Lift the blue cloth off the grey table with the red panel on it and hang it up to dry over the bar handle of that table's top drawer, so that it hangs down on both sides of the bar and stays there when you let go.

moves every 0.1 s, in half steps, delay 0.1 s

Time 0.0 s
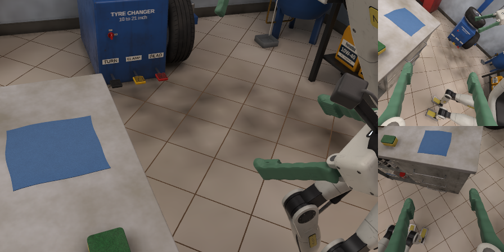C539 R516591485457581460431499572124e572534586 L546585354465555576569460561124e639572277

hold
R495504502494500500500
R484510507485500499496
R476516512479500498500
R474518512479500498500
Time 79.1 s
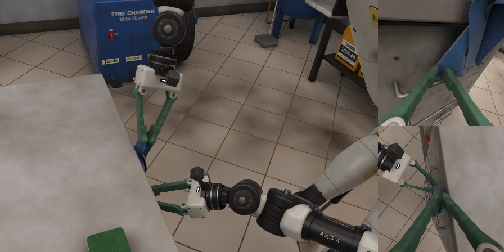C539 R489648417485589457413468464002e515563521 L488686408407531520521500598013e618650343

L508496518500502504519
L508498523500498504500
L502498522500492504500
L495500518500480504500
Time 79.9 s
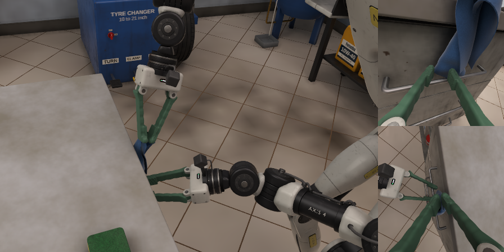C539 R489648417485589457413468464002e515563521 L486686413403525497497500600032e616654365

Re500494500 L498500499e472486511
L500500496500496500500e470482484
Le470478482
Le471478480
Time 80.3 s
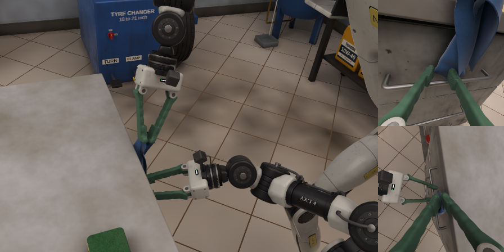C539 R489648417485589457413468464002e515562521 L486686413403524492492500600032e610650365

Le470478482
Le472478483
R500502500 L494500500500492500500
R500504500 L489500500499478502500e482488568
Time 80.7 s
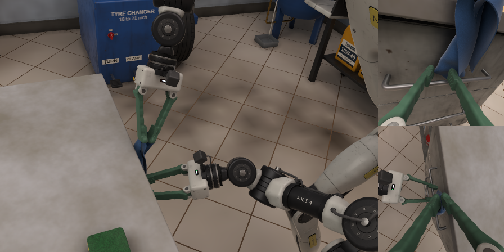C539 R489649417485589457413468464002e515562521 L485686413403523490490500599032e605646363

R499510502499500502500 L490500503499474502500e487492583
R499516502498500506500 L495500502
R502524501496500509500
R503528499496500509500 L501500498500498500500
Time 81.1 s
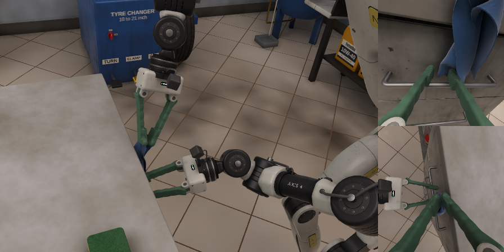C539 R489652417482588456414464464002e515564522 L484686413405523479479500598032e603645374

R503532499496500509500
R499530502495500509500 L502502501
R502526501495500509500 L502504501
R502518501
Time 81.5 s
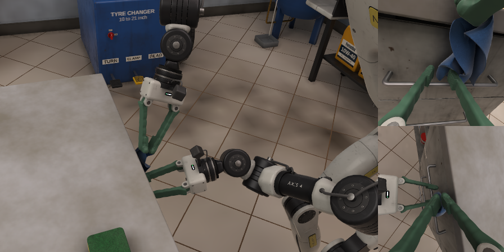C539 R489658417477585453416458465002e515569524 L484686413405523478478500598032e603645374

R500512500499500504500
hold
hold
hold
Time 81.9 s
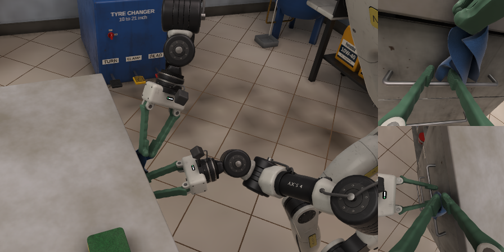C539 R489660417475584452417456466002e515571525 L484686413405523478478500598032e603645375

hold
hold
hold
hold
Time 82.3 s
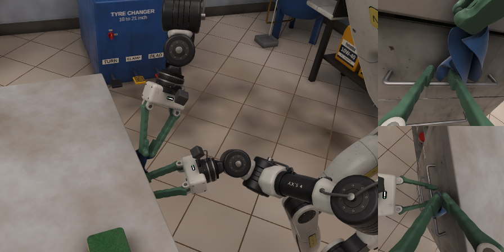C539 R489660417475584452417456466002e515571525 L484686413405523478478500598032e603645375

hold
hold
hold
hold
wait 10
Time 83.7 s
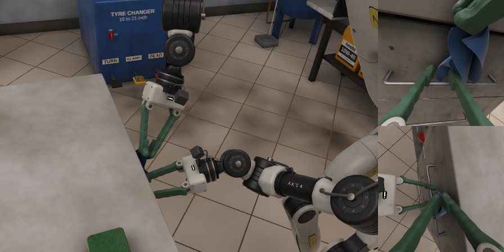C539 R489660417475584452417456466002e515571525 L484686413405523478478500598032e603645375

hold
hold
hold
hold
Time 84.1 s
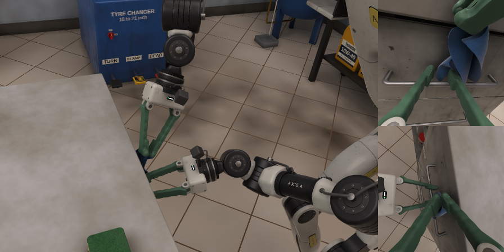C539 R489660417475584452417456466002e515571525 L484686413405523478478500598032e603645375

hold
hold
hold
hold
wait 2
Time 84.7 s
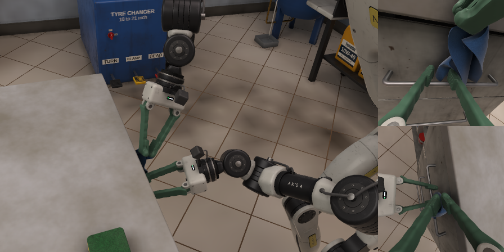C539 R489660417475584452417456466002e515571525 L484686413405523478478500598032e603645375

hold
hold
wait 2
L505498504
L510498508
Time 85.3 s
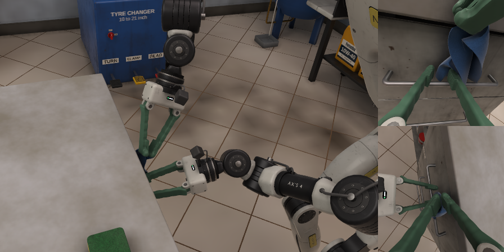C539 R489660417475584452417456466002e515571525 L485686413405522478478500598032e603645375

L514500509
L516500508
L516498508
L513500505
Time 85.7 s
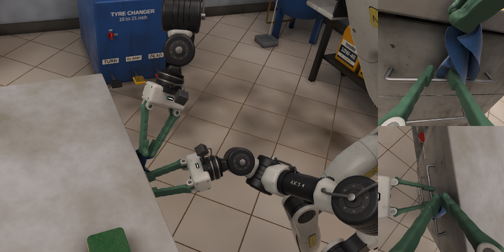C539 R489660417475584452417456466002e515571525 L488686415405523479478500598032e604646375

hold
L502500501
hold
hold
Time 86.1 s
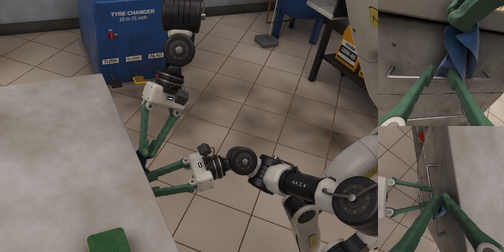C539 R489660417475584452417456466002e515571525 L489686416405523478478500598032e605646375

hold
hold
hold
hold
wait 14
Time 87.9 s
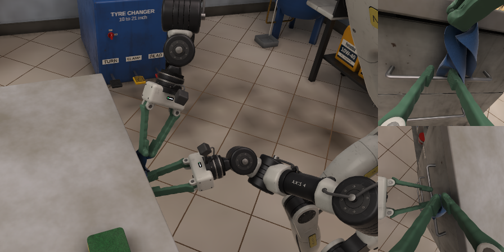C539 R489660417475584452417456466002e515571525 L489686416405523478478500598032e605646375

hold
hold
hold
hold
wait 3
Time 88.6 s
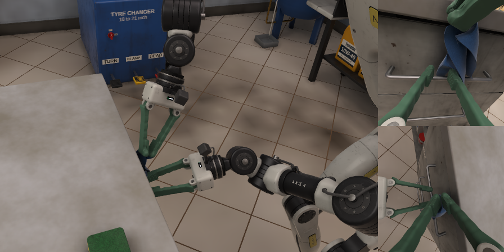C539 R489660417475584452417456466002e515571525 L489686416405523478478500598032e605646375

hold
hold
hold
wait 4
R500490500501500496500 L501500498500500500495
